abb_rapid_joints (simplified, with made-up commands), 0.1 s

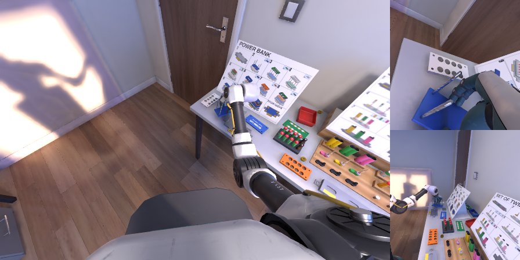R joints 32 5 83 13 -76 -12, 605 -240 49, 0 1 -100, 98 21 1, 41, tips 14 17 124, 23 72 125, 7 74 125, -10 43 56, -22 42 52. Torso joints 348. Base. Head -6 54. Camera 82 -12 637, 56 -6 -83, -11 -99 0
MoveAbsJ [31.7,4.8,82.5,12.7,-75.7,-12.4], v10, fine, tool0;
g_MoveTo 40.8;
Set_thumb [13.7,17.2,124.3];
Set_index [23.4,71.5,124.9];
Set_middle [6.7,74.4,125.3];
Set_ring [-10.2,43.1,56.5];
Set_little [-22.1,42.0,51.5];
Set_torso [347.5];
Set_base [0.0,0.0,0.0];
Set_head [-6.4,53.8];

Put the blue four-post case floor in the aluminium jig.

MoveAbsJ [28.3,3.5,87.0,5.3,-76.0,-2.9], v300, fine, tool0;
g_MoveTo 26.0;
Set_thumb [17.6,44.6,117.3];
Set_index [22.1,60.4,121.9];
Set_middle [6.1,61.0,121.1];
Set_ring [-10.2,42.7,56.9];
Set_little [-21.7,42.0,51.5];
